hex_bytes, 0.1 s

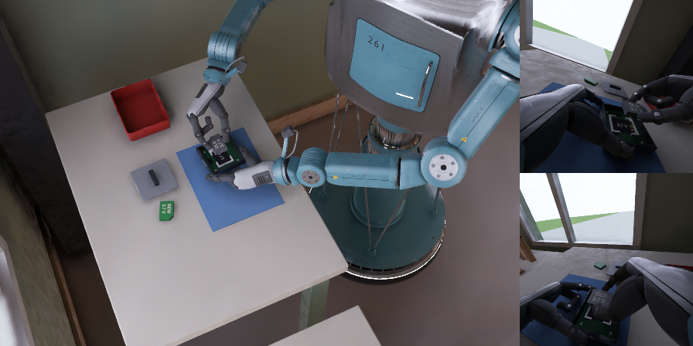R -135 1281 918, 32 69 -65, -89 0 -45, 17, tips 15 24 124, 15 67 125, 6 44 65. L -108 1328 884, -59 47 66, 74 -1 67, 64, tips 21 5 125, 16 -103 124, 6 -45 63. Base. Camera 1340, -2 84 54, 100 2 0

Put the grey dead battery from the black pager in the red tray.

7B085C79175E8228A6FAF8008008008008008008008008008008008008008008007DE800800800800800800800800800800800800
